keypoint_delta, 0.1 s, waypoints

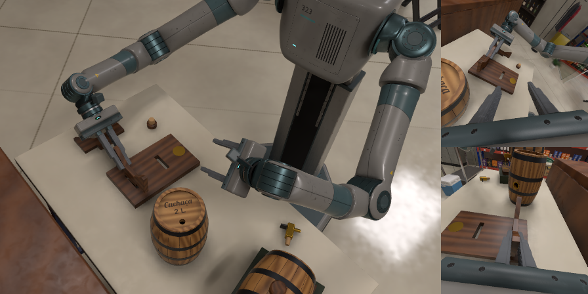R -199 1035 744, 56 57 -61, -74 0 -68, 14. L 54 882 672, -49 58 65, 35 -55 76, 68. Base. Camera 1101, 7 78 62, 100 -8 0

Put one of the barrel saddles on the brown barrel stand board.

R502510500490500491510500509 L500501499500497501500499502 B500500500
